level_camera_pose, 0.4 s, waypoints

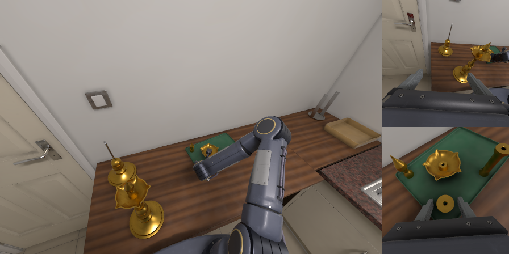R 87 738 492, 16 78 61, 96 1 -26, 60. L -366 429 16, -5 59 80, 98 -11 14, 110. Base. Head -19 41. Camera 1597, 0 66 75, 100 0 0
R522684373516578561596501474060 L409607254495559580598489514110 B500500500 E500500

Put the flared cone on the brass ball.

R522684373516578561596501474016
